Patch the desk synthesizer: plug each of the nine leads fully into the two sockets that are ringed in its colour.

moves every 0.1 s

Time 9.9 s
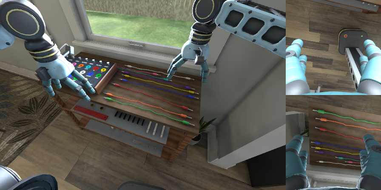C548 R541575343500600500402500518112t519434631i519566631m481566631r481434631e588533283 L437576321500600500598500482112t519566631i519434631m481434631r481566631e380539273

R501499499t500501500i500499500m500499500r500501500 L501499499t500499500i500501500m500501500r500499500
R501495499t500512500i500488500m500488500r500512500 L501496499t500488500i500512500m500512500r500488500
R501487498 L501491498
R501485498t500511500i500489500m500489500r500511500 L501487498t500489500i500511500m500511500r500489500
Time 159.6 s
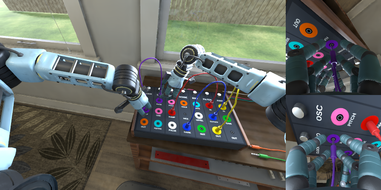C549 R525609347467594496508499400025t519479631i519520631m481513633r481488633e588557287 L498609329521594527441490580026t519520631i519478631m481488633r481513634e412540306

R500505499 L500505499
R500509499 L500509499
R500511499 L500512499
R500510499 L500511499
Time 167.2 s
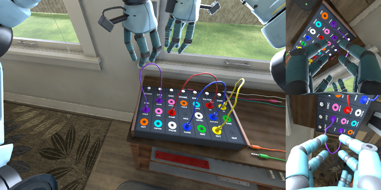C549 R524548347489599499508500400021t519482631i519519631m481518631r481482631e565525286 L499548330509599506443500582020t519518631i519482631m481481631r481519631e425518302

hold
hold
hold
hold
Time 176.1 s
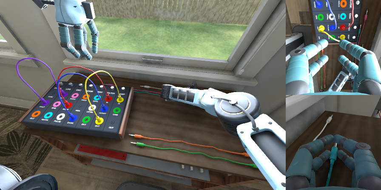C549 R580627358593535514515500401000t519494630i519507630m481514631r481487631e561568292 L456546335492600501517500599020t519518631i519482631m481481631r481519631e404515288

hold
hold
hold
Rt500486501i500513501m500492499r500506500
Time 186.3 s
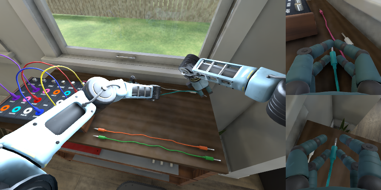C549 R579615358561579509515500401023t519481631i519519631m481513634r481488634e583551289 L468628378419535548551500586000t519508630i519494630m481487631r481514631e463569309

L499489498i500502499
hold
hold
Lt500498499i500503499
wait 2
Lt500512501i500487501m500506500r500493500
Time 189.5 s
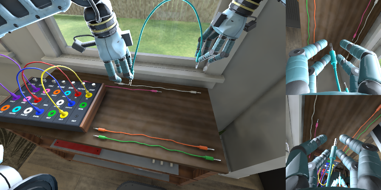C548 R552554345472596506522512403023t519481631i519519631m481513634r481488634e596535279 L485556322520597516494485599023t519520631i519481631m481488633r481512634e404528298

R490476495503490514500 L513464462502492480500
R494486497502494508500 L507479477501495488500
R497493498501497504500
L502496495
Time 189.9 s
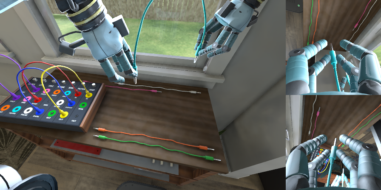C548 R550549344462593505527517405023t519481631i519519631m481513634r481488634e596535279 L488550315532593519486485598023t519520631i519481631m481488633r481512634e400527294

hold
hold
hold
hold
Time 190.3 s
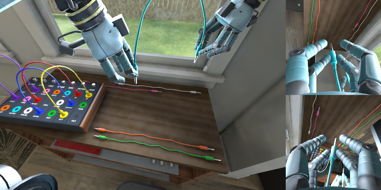C548 R550549344462592505528517405023t519481631i519519631m481513634r481488634e596535279 L488549315533593519486485598023t519520631i519481631m481488633r481512634e400527294

hold
L501500499
hold
hold
R500499499
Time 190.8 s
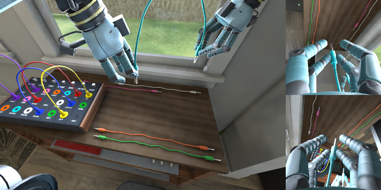C549 R550549344462592505528517405023t519481631i519519631m481513634r481488634e596535279 L488549315533593519486485598023t519520631i519481631m481488633r481512634e400527294

hold
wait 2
B500502500
B500506500
B499513500
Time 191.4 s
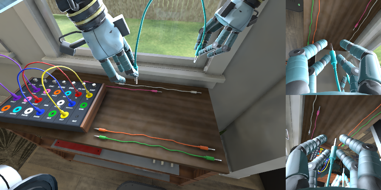C548 R549549344462592505528517405023t519481631i519519631m481513634r481488634e595535279 L488549315532593519486485598023t519520631i519481631m481488633r481512634e400527294

B499520500
B498527500
L496499500500500499500 B498533500
B498539500
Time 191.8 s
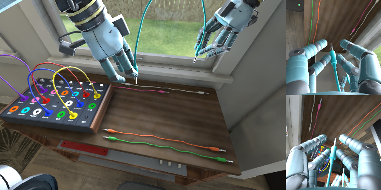C548 R549549344462592505528517405023t519481631i519519631m481513634r481488634e597535279 L488549315533593519486485598023t519520631i519481631m481488633r481512634e402527293

B497545500
L499500499 B497550500
B497554500
B497558500
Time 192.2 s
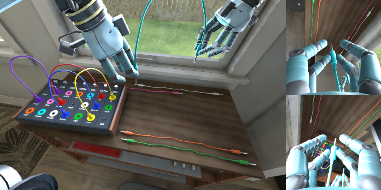C548 R549549344462592505528517405023t519481631i519519631m481513634r481488634e598535278 L488549315533593519486485598023t519520631i519481631m481488633r481512634e403527293

B496562499
B496565499
B496567500
B496568500
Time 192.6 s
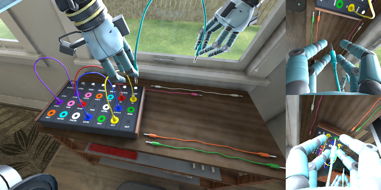C548 R550549344462592505528517405023t519481631i519519631m481513634r481488634e595535279 L488549315533593519486485598023t519520631i519481631m481488633r481512634e400527294

B496569500
B496570500
B496569500
B496568500
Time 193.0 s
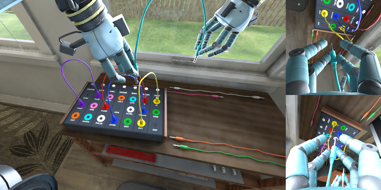C549 R550549344462592505528517405023t519481631i519519631m481513634r481488634e596535279 L489549315533592519486485598023t519520631i519481631m481488633r481512634e400527294

B496566500
B496563500
B496559500
B497556500
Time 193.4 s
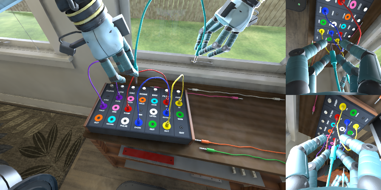C549 R550549344462593505528516405023t519481631i519519631m481513634r481488634e599535278 L489549315533592519486485598023t519520631i519481631m481488633r481512634e403527293

B497552500
B497547500
B497541500
B498535500
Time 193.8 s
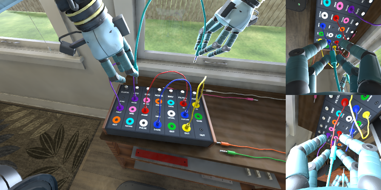C549 R550549344462593505528516405023t519481631i519519631m481513634r481488634e598535278 L489549315533592519486485598023t519520631i519481631m481488633r481512634e403527293

B499529500
B499523499
B499516499
B499509500
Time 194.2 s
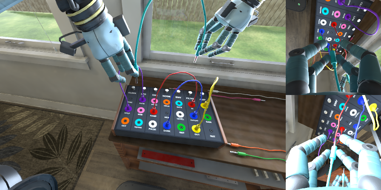C549 R550549344462593505528516405023t519481631i519519631m481513634r481488634e597535278 L489549315533592519486485598023t519520631i519481631m481488633r481512634e401527293

hold
hold
hold
hold
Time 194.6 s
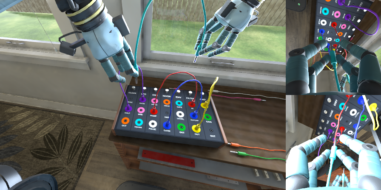C548 R550549344462592505528517405023t519481631i519519631m481513634r481488634e595535279 L488549315533593519486485598023t519520631i519481631m481488633r481512634e400527294

hold
hold
hold
hold
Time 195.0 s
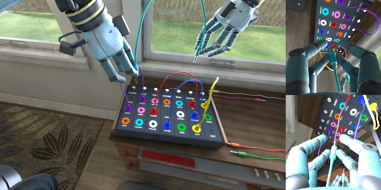C548 R550549344462592505528517405023t519481631i519519631m481513634r481488634e595535279 L488549315533593519486485598023t519520631i519481631m481488633r481512634e400527294

hold
R500510499 L500510499
R500523499 L500523499
R500541499 L500541499
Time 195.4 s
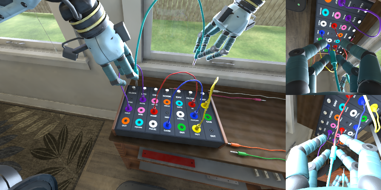C548 R550553345462592505528517405023t519481631i519519631m481513634r481488634e597536279 L489554315533592519486485598023t519520631i519481631m481488633r481512634e399528294

R500554499 L501554499
R501564499 L501563498
R501568498 L500567498501500500500
R501569498 L500569498e491523501
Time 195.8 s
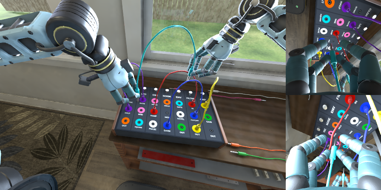C549 R550574345462592505528517405023t519481631i519519631m481513634r481488634e602545276 L489574315533592519486485598023t519520631i519481631m481488633r481512634e396535294

R501570498 L500569497
R501570498 L500569498
R501567498 L500566498
R501556498 L500556498
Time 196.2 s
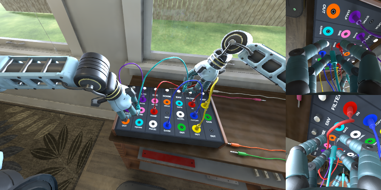C549 R550596344462592505528516405023t519480631i519519631m481513634r481488634e605555274 L489596315533592519486484598023t519520631i519481631m481488633r481512634e395543295

R500543498 L500543498
R500526499 L500526498
hold
hold
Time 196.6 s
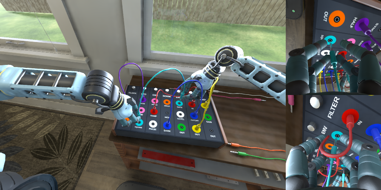C549 R550605344462592505528516405023t519480631i519519631m481513634r481488634e606560273 L489605315533592520486484598023t519520631i519481631m481488633r481512634e395548296

hold
hold
hold
R500504498500500501500 L500504499
R499508497 L500508499
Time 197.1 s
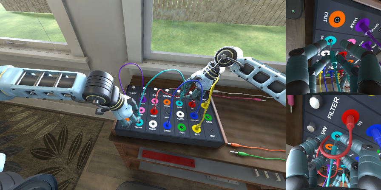C548 R550606344462592505528517405023t519480631i519519631m481513634r481488634e606560273 L489606315533592520486484598023t519520631i519481631m481488633r481512634e395548297

R499511497499500501500 L500511500
R499511497 L500510500
L499507499
R500504499
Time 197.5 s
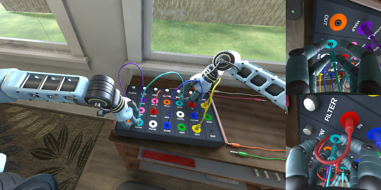C549 R550609344461592504527516405023t519480631i519519631m481513634r481488634e606562273 L489609315533592520486484598023t519520631i519481631m481488633r481512634e395549297

R500501499
L500500499
hold
hold
R500503499 L500503499
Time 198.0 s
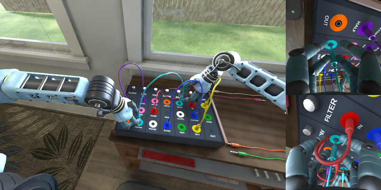C549 R550610344461592504527516405023t519480631i519519631m481513634r481488634e606562273 L489609315533592520486484598023t519520631i519481631m481488633r481512634e395550297

R500508499 L500508499
R500511499 L500511499e502501502
R500512499 L500512499
hold
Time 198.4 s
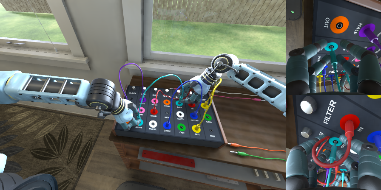C548 R550613344461592504527516405023t519480631i519520631m481512634r481488634e606563273 L489613315533592520486484598023t519520631i519481631m481488633r481513634e395551298

R500506499 L500506500
hold
R500503499500500500500m500498497r500502497
Rm500500497r500500497
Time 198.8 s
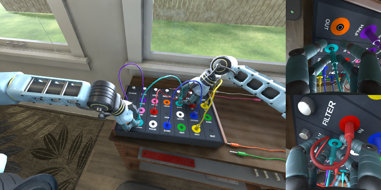C548 R550614344461592504527516405023t519480631i519520631m481512633r481487634e606564273 L489613315534592520486484598023t519520631i519481631m481488633r481513634e395551298

Rm500501497r500500497
Rm500497496r500504496 Lm500503498r500496496
Rm500493496r500509495 Lm500505496r500498497
Rm500490496r500513494 Lr500498497
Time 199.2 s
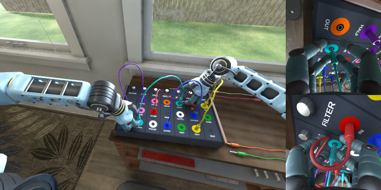C548 R550614344461592504527516405023t519480631i519519631m481513630r481486631e606564273 L489614315533592520486484598023t519520631i519481631m481488632r481514633e395551298

Lm500507495r500494496
Rt500502500i500498500m500506501r500495501 Lm500504498r500497498
Rm500507501r500494501 Lm500500501r500500501
R500496500499499498500i500497500m500507501r500493501 L500497500497500501500t500499500i500501500m500499501r500501501
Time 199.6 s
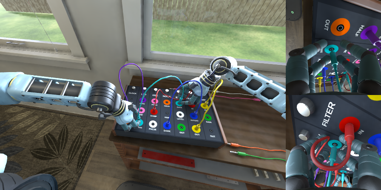C548 R550614344461592504527516405021t519482631i519519631m481517631r481483631e606564273 L489614315533592520486484598023t519520631i519481631m481487631r481515632e395551298

R499490500495497494500m500503500r500496500 L500491501493502504500t500498500i500502500m500499501
R497484501492496490500m500500501r500499500 L502485502489503506500
R496480501490495487500m500499500r500501500 L502481502487504507500
R497483500492496488500 L503483501488504506500m500501500
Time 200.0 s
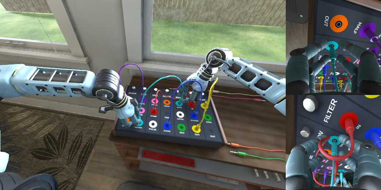C549 R549610344471596495533505406019t519482631i519517631m481518631r481481631e601560278 L489610316527596508490495599019t519518631i519482631m481485632r481515633e398549299

R498488499i500501500 L502489499
Ri500501500m500499500r500501500
Lm500495499r500505499
Lm500495499r500504499
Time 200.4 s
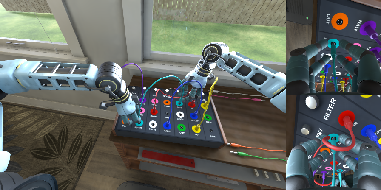C549 R549608344476597492534500406019t519482631i519518631m481518631r481482631e598558280 L490608315525597502491500600019t519518631i519482631m481483632r481518632e400547301

Lm500496499r500503499
Lr500500499
hold
Rt500505500i500494500m500494500r500505500 Lt500495500i500505500m500505500r500494500
R500500498 L499499499
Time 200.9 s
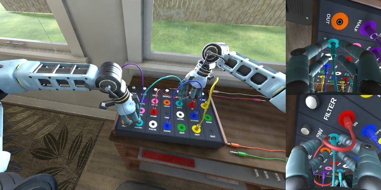C549 R549608344476597492534500406015t519484631i519516631m481515631r481484631e598558280 L490608315525597502491500600015t519516631i519484631m481484631r481516631e400547301

Rt500505500m500494500r500505500 L499499500t500495500i500505500m500505500r500495500
R501500499t500506500i500494500m500494500r500505500 Lt500495500i500505500m500505500r500494500
R501500499t500505500i500494500m500494500r500505500 Lt500495500i500505500m500505500r500494500
Rt500506500i500494500m500494500r500505500 L500500499t500495500i500505500m500505500r500494500
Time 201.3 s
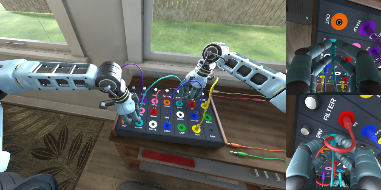C549 R549608344476597492534500406003t519490631i519509631m481509632r481489632e598558280 L490608316525597502491500600003t519510631i519490631m481489631r481510632e400547301

Rt500506500i500494500m500499500r500501500 Lt500495500i500505500m500505500r500494500
Rt500506499i500494499m500500499 Lt500495500i500505500m500500499r500499499
Rt500507499i500492499 Lt500495500i500505500m500500499r500500499
Rt500513494i500482491m500483492r500517492 Lt500494500i500506500
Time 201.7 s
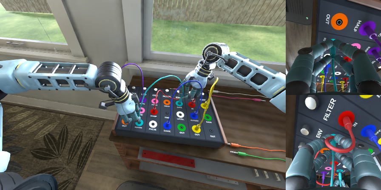C549 R549608344476597492534500406001t519491633i519509633m481510631r481489632e598558280 L490608316526597502491500600000t519506632i519493632m481489631r481510632e400547301

Rt500526483i500463473m500463475r500536476 Li500507499
Rt500537470i500451450m500452454r500547455 Lt500493496i500511495m500509497r500490496
Rt500539468i500450447m500452451r500548452 Lt500481488i500529481m500527485r500472484
Rt500538469i500451448m500453452r500547453 Lt500469476i500544461m500542467r500457465
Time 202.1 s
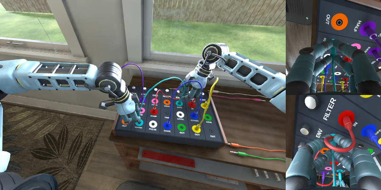C548 R549608344476597492534500406000t519492632i519507632m481506631r481492631e598558280 L490608315525597502491500600000t519504631i519494632m481491631r481508631e400547301

Rt500537472i500453452m500455456r500545457 Lt500463469i500548447m500547453r500452451
Rt500539469i500451448m500453452r500547453 Lt500464470
Lt500465471r500453452
hold
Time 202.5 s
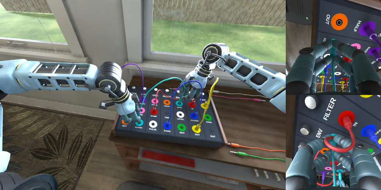C548 R549608344476597492534500406000t519492632i519507632m481506631r481492631e598558280 L490608316525597502491500600000t519503630i519494632m481491630r481507631e400547301

hold
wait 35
R500500499 L500501499
R500504499 L500504499
R500508499 L500508499
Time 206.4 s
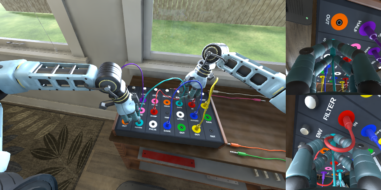C548 R549608344476597492534501406000t519492632i519507632m481506631r481492631e598558281 L490608316526597503491499600000t519503630i519494632m481491630r481507631e400548301

R500512500 L500512499
R502516501 L500516499m500547454
R505518502m500458455r500543455 L501518500
R505520502 L501520500
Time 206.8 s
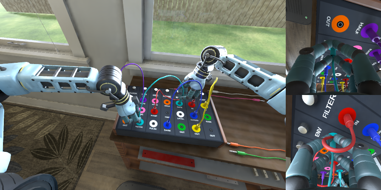C548 R548610345474596492534501406000t519492632i519507632m481502629r481495630e598560283 L490611317527596503491499600000t519503630i519494632m481491630r481507631e401549303

hold
hold
hold
hold
hold
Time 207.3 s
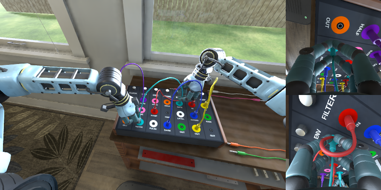C548 R548612345475596492535501406000t519492632i519507632m481502629r481495630e598560282 L490612317527596504491499600000t519503630i519494632m481491630r481507631e401550303

R503504501t500536472i500453453m500460460r500542459 L501505500t500468474i500546453m500545459r500455457
R501500499t500522485i500468475m500474480r500528479 L500501499t500483487i500531475m500530479r500470478
R500500499t500501496i500496495m500501498r500501497 L500500499t500505498i500503495m500504497r500497496
Rt500491499i500510499m500514502r500488501 Lt500514501i500489499m500492501r500510500
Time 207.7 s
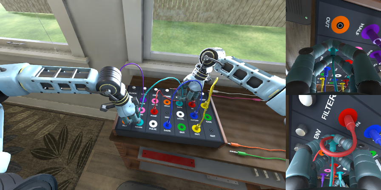C548 R548612344475597492534501406001t519490631i519507631m481504629r481494630e598560281 L490611316527596503491499600000t519505630i519494631m481491630r481508630e400549301

Rt500491500i500512500r500487502 Lt500513501i500488500m500490501r500511500
R502498498t500490501i500513501m500513503r500486503 L500499499m500490501r500511501
R502493499t500497500i500506500m500508501 L501494498m500495501r500505501
R503488500i500501500m500503500r500498500 L501489498m500499500
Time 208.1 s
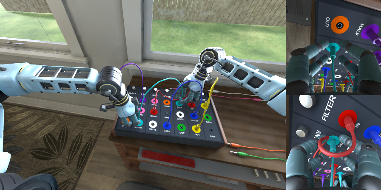C549 R548611343476597492534501406022t519481631i519519631m481517631r481482631e598559280 L489611315526597502491500600018t519517631i519483631m481481631r481519631e400549301

R503485501t500502500 L501485499m500501500r500499500
R504485501 L501485499r500499500
R503489501r500501500 L501489499
hold
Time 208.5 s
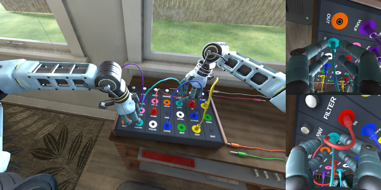C549 R549607344476597492534501406020t519482631i519518631m481518631r481482631e598558280 L490607315525597503491500600019t519518631i519483631m481482631r481518631e400547301

hold
hold
hold
R500508499t500505500i500495500m500495500r500505500
R501516499
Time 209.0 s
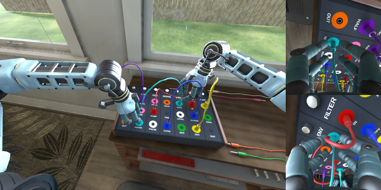C549 R549608344476597492534500406016t519484631i519516631m481516631r481484631e598558280 L490606315525597503491500600019t519518631i519483631m481482631r481518631e400547301

R501516499t500505500i500495500m500495500r500505500
Rt500505500i500495500m500495500r500505500
R500503499500500500500t500505500i500495500m500495500r500505500
Rt500505500i500495500m500495500r500505500
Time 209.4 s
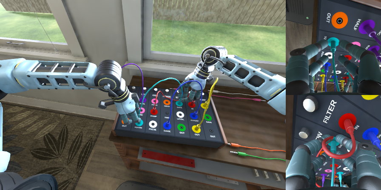C549 R549611344476597492534500406005t519490631i519511631m481511631r481489631e598559280 L490606315525597502491500600019t519518631i519483631m481482631r481518631e400547301

Rt500505500i500495500m500495500r500505500
Rt500505500i500495500m500500499r500500499
R500503499t500506499i500494499m500500499r500500499
R500506499t500507499i500493499
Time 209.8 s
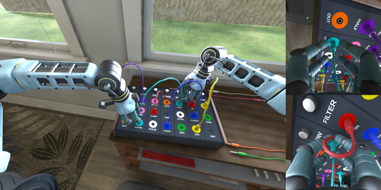C549 R549611344476597491534500406001t519492632i519510632m481511631r481489631e598559280 L490606315525597502491500600019t519518631i519483631m481482631r481518631e400547301

R500508499t500509495i500487494m500489495r500512495
R500509499t500513494i500482491m500483493r500517493
R500509499t500508496i500488494m500490497r500510497
hold
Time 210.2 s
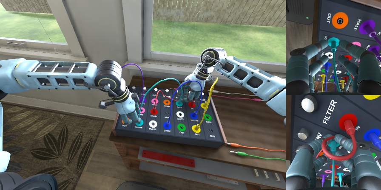C548 R549612345475597492534501406001t519492632i519509632m481510630r481491631e598560281 L490606315525597503491500600019t519518631i519483631m481482631r481518631e401547301

hold
R500503499m500491497
R500500499t500504497i500493496m500495498r500505498
Rt500496499i500501498m500502500r500498500
R500500499t500491499i500507499m500507500r500493500
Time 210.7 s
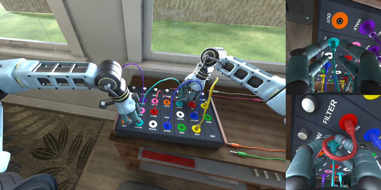C548 R549612344475596491534500406001t519492631i519509631m481511631r481490631e598560281 L490606315525597502491500600019t519518631i519483631m481482631r481518631e400547301

Rt500490500i500509500m500508501r500492501
R500499498m500508501r500491501
R500493498t500497500i500504500m500504500r500496500
R500487498i500501500m500501500
